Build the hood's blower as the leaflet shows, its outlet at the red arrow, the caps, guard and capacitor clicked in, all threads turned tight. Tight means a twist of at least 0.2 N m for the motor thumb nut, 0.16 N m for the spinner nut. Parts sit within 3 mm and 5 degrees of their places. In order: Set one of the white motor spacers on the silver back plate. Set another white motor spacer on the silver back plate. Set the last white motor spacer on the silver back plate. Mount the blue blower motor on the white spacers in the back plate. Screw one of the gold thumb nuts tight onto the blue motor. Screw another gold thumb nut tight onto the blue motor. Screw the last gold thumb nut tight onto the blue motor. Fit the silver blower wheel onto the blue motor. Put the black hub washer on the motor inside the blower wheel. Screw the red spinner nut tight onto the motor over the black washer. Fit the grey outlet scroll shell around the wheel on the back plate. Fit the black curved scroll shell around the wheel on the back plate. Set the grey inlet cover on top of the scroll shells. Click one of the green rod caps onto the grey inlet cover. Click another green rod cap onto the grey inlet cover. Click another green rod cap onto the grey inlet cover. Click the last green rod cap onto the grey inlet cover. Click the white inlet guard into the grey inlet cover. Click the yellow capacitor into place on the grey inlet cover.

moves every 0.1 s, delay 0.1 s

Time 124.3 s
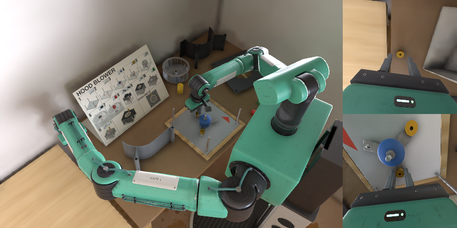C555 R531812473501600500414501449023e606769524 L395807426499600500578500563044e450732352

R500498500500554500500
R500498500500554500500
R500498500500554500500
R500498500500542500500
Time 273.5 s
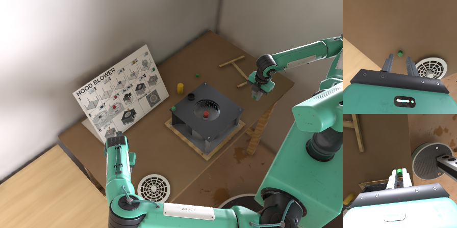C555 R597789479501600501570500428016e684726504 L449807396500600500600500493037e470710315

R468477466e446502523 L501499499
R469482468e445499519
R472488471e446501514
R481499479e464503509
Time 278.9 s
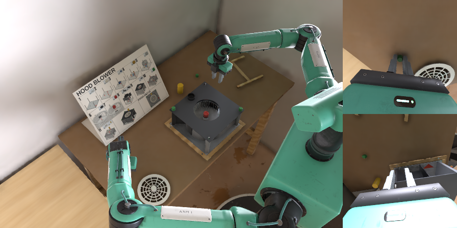C555 R554786511501600499570499428029e645729514 L449816396499600500600501494016e469718315

R476511543501499500505
R477514542501500501500
R478518540501500501503e471506498
R480526535e470507497
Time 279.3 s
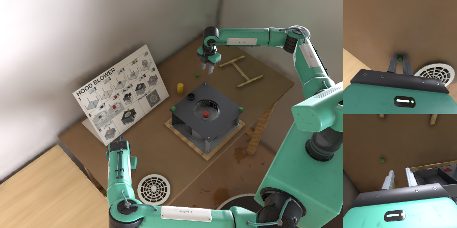C555 R544792530501600499570499429037e634732514 L449816396499600500600501494016e469718315

R483533529
R490534518
R495528507
R499516501
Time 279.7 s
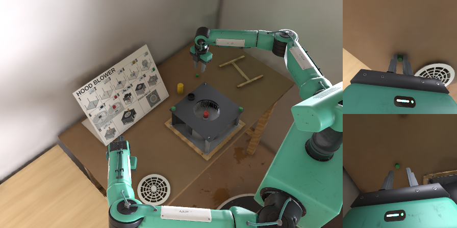C555 R539805541501600499570499429037e625736513 L449816396499600500600501494016e469718315

hold
hold
hold
R500499499
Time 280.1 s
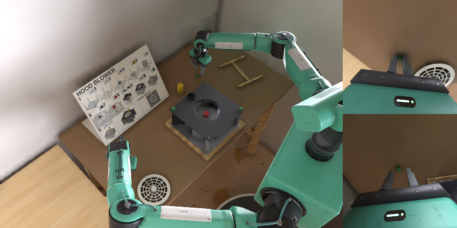C555 R538808542500600500570500429037e625737513 L449816396499600500600501494016e469718315

hold
hold
R499498499
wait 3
L502490500
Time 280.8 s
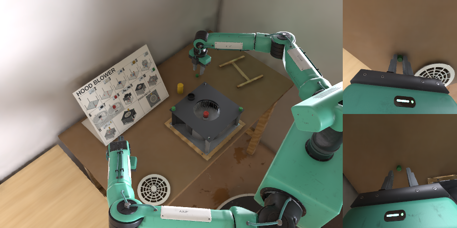C555 R538808542500600500570500429037e625737513 L449816396499600500600501494016e469718315

L507480502
L522473506e501485503
L538472511e502481507
L547475514e503481511
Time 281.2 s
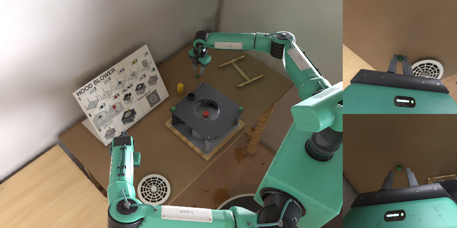C555 R538808542500600500570500429037e625737513 L456807398499600500600501494016e470713314

L549479515
L550481515
L550481515
L550481515e504487520
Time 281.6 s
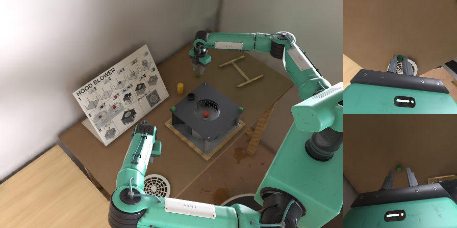C555 R538808542500600500570500429037e625737513 L477798405498600500600502494016e471706319

L550482514e506485524
L551482515e507486526
L550481515e508488527
L550481514e509489528
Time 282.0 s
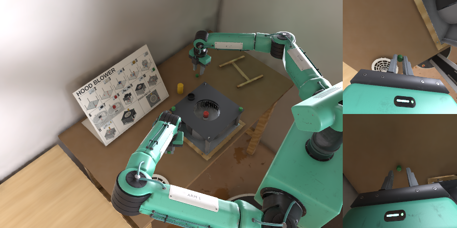C555 R538808542500600500570500429037e625737513 L499790411498600500600502494016e474699329

R501499498 L550482514e511489530
L549482514e513489531
L549483515e514489532
R500498499 L547485514e515491532
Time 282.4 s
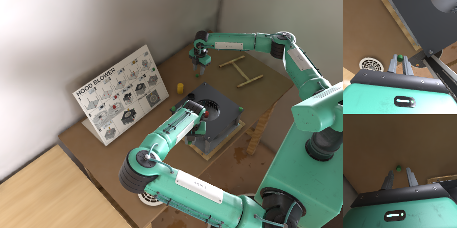C555 R538808542500600500570500429037e625737513 L524782419498600500600502494016e481691345

L543490512e515494530
L534498509e512499525
L522504505
L511504502
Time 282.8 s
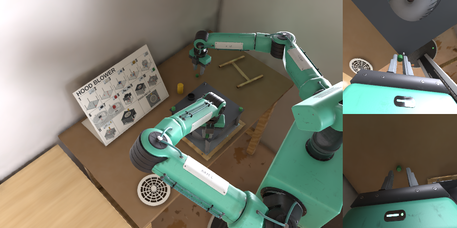C555 R538808542500600500570500429037e625737513 L539781423498600500600502494016e487689356

hold
hold
hold
L501503499
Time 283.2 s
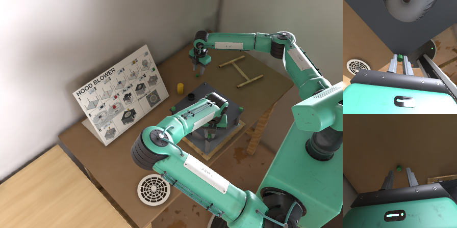C555 R538808542500600500570500429037e625737513 L540781423499600500600501494016e487690357

L501506499
L500507498500499500500
L500506498
hold
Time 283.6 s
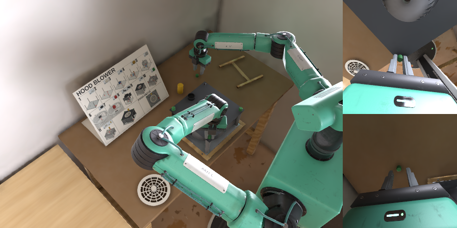C555 R538808542500600500570500429037e625737513 L540784423499600500600501495016e487691357

hold
hold
L501502499
L501505499
L501506499
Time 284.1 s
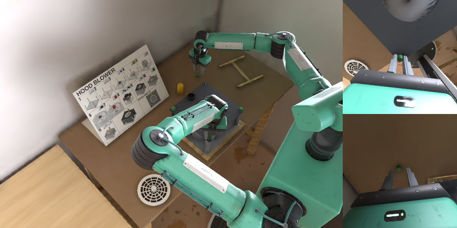C555 R538808542500600500570500429037e625737513 L540785423499600500600501495016e487692358

L501507499
hold
hold
L501504499
